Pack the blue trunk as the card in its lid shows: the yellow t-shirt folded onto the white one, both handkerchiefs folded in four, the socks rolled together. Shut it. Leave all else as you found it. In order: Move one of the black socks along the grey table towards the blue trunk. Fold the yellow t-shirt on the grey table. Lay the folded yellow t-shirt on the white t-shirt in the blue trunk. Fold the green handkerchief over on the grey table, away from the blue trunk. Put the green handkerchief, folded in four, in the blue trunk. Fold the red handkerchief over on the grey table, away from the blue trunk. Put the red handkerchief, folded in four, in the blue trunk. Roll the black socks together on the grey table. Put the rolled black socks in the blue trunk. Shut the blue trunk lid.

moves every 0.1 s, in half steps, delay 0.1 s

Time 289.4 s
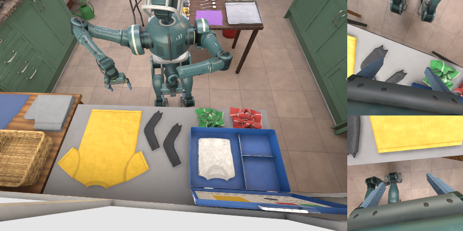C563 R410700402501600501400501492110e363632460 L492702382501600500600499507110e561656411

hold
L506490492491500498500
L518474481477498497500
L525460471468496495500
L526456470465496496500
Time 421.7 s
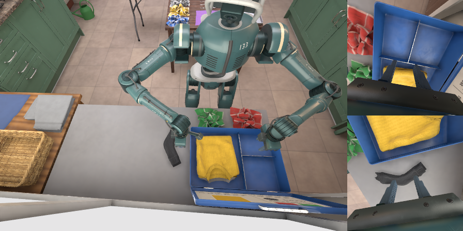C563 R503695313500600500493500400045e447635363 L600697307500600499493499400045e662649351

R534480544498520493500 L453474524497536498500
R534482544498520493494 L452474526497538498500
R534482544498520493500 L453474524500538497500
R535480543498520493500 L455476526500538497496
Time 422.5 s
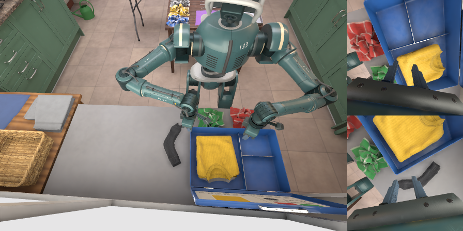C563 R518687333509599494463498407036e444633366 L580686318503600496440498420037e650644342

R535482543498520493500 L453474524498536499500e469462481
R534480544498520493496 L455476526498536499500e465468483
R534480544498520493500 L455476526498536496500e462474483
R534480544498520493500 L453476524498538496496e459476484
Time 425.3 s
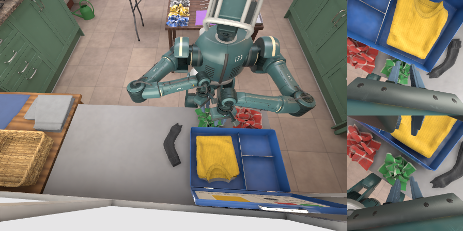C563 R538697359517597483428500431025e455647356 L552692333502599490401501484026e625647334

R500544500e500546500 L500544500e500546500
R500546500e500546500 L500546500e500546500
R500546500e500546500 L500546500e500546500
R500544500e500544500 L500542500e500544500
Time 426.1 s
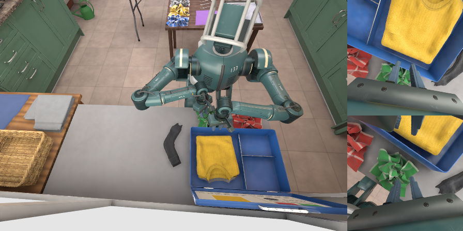C563 R538711359517597483428501431025e455662356 L552706333502599490401501484026e625662334

hold
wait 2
B500500498
B497503489
B494508473
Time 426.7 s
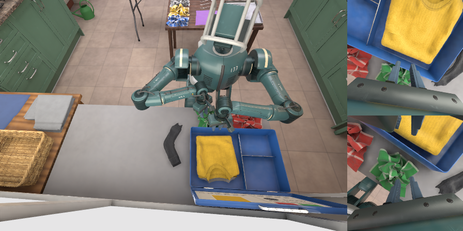C563 R538711359517597483428500431025e454662357 L552706333502599490401501484026e625662334

B490513456
B487517442
B485520433
B484522429
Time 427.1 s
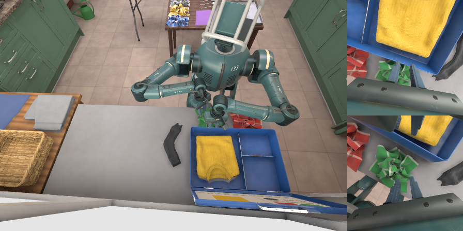C563 R535711365515597481421501439025e452662372 L546706337501600490400501495026e619662331

B484521430
B486519436
B488516446
B491512460
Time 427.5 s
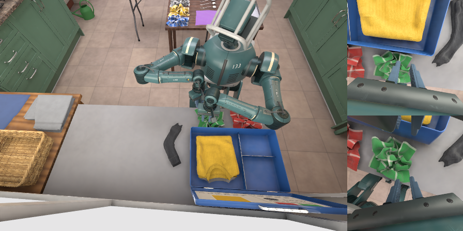C563 R533711377511597478410500456025e453662400 L538706348499599490401501515026e608662326

B495507477
hold
hold
hold
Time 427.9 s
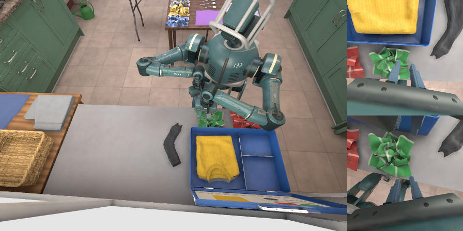C563 R533711381509597478407500464025e454662411 L535706352498599490403501523026e604662325

hold
hold
R500518497 L500526497
R498536496 L496552495
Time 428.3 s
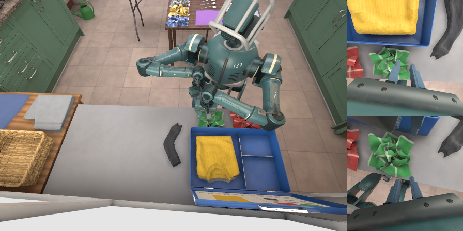C563 R533712381509597478407500464025e454663411 L535708352498599490403501523026e604663325

R498546496 L496564492
R496544495 L496564492
R496544495499500502500 L498564493
R498542496 L498560493499502502500
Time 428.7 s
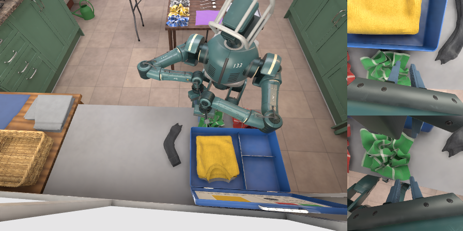C563 R532722380509597478407500464025e454669411 L534721350498599490403501523026e604670325

R500536497 L498548496
R501530498 L498536499
R500528500 L498528499
R500526500 L501526498
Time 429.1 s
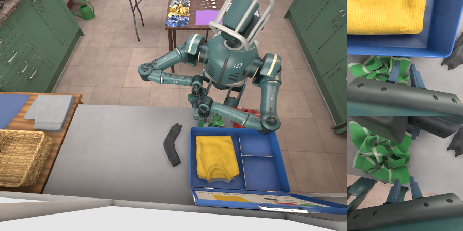C563 R532728379509597477407500464025e455673411 L534730350498599490403500524026e605675325

R499526502 L501528498
R500524500 L501526498
R500516500 L498516499
hold
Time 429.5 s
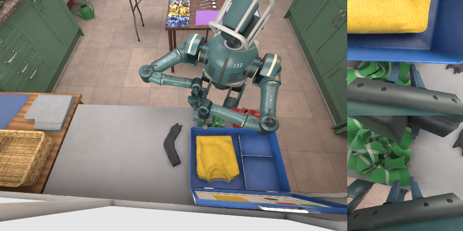C563 R532733379509597477407500464025e455676411 L534735349498599490403500524026e605677325

hold
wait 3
R498498499
hold
hold
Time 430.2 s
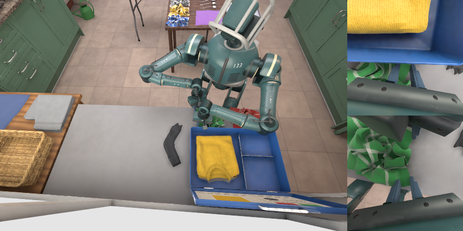C563 R532733379509597477407500464025e455676411 L534735349498599489403500524026e605677325

hold
R503502500 L503500500
R507504501 L506502499
R507504501 L506504499
R504504501 L503506500
R500504500 L501506498
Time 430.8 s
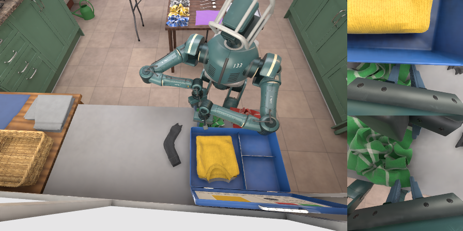C563 R533734379509597477407500464025e455677410 L535735349498599489403500524026e606678325

R500504500 L500506497
R500504500 L500506500
R501506498 L500506500
L500506500
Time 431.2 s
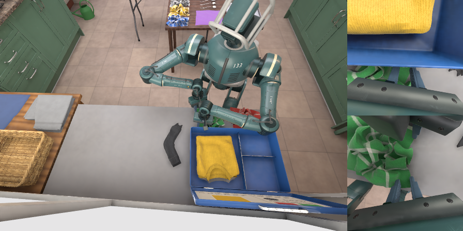C563 R533734379509597477407500464025e455678410 L535736349498599489403500524026e606678325

R500504500
R500506500
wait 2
L500504500
hold
R500504500
R500504500500500500494 L500506500500500500492
hold
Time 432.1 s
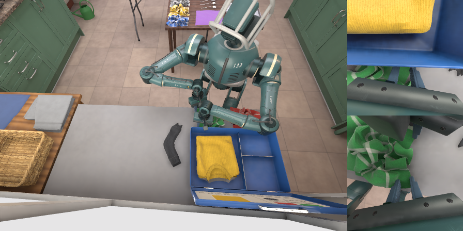C563 R533735379509597477407500464025e455678410 L535736349498599489403500524026e606678325

L500504500
hold
R498504499502500501493 L501504498500500500494
hold
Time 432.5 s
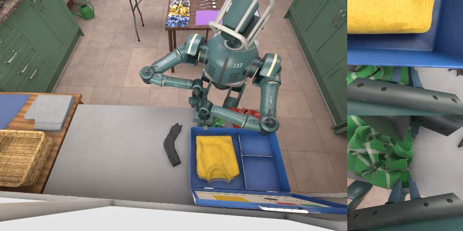C563 R533735379509597477407500463015e456678410 L535736349497599489403500524014e606678325

L500506500
hold
R500506500500500500496 L500506500501500498495
hold
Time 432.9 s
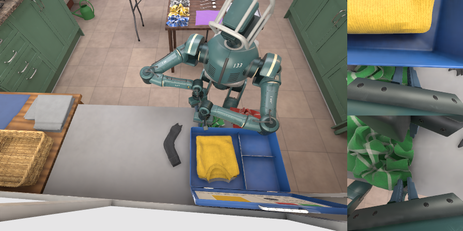C563 R533735379509597477407500463012e456678410 L535736349497599489403500524013e606678325

L501504498
R499504502 L501504498500500500503
L501506498500500500495
hold
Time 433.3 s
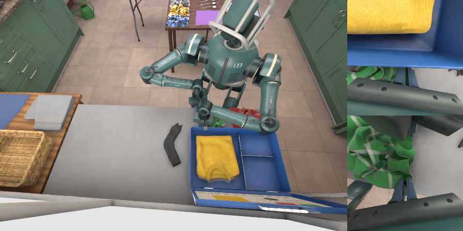C563 R533735379509597477407500463008e456678410 L535736349497599490403500524007e606678325

R500506500
L502504501
hold
L500506500
R499504502
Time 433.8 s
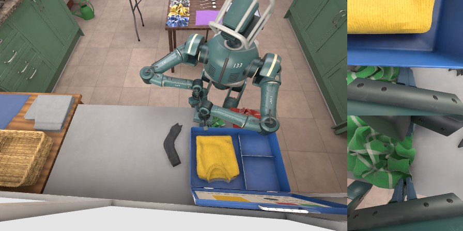C563 R533735379509597477407500463008e456678410 L535736349497599490403500524000e606678325

hold
R500506500
L500504500
hold
hold
R500504500 L500506500
hold
hold
L500504500
R500506500
hold
L500506500
R500504500
hold
hold
R500506500 L500504500
hold
hold
R500504500 L500506500
hold
hold
L500504500
R500506500
hold
L500506500
R499504502
hold
R500506500
L500504500
hold
hold
R500504500 L500506500
hold
hold
hold
L500504500
hold
hold
L500506500
hold
R500506500
L500504500
hold
R500504500 L500506500
hold
hold
L500504500
hold
hold
L500506500
hold
hold
L500504500
R500502500 L500502500
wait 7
R498500499
hold
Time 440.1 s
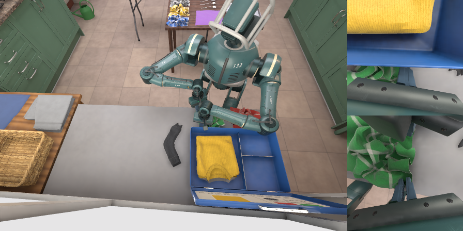C563 R533735379509597477407500463007e456678410 L535736349498599490403500524000e606678325

R500500500500500500495
hold
hold
hold
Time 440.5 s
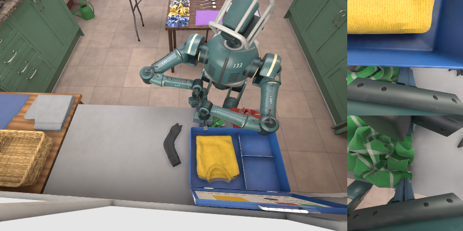C563 R533735379509597478407500463001e456678410 L535736349498599490403500524000e606678325

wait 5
R500496500 L500484503
R499492502 L501466506
R499488502 L498454506
R499488502 L498454506500498500500
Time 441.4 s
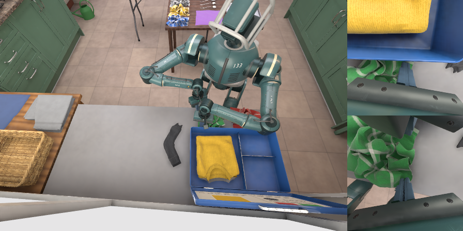C563 R533734379509597478407500463001e456677410 L535732350498599490403500524000e606677325

R499488502498502499500 L499456507
R499490502 L499460507
R499494502 L499474504
hold
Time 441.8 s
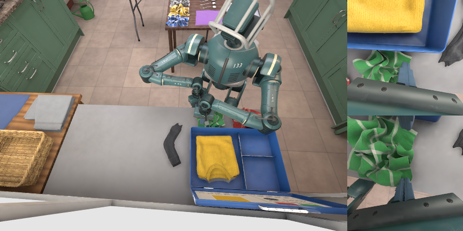C563 R533731380509597477407500464001e455676411 L535723351498599490403500523000e605672325

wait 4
L500502500
hold
hold
hold
L501508498500496500512
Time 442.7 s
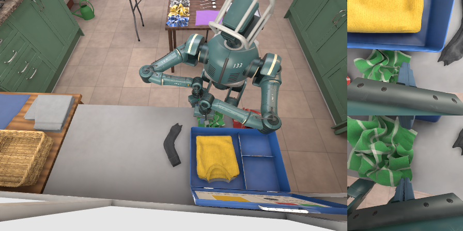C563 R533731380509597477407500464001e455676411 L535723351498599490403500523000e605671325

L503516500503490500524
L504520498503486500500
L502518497503488500529
L501518498503488500500
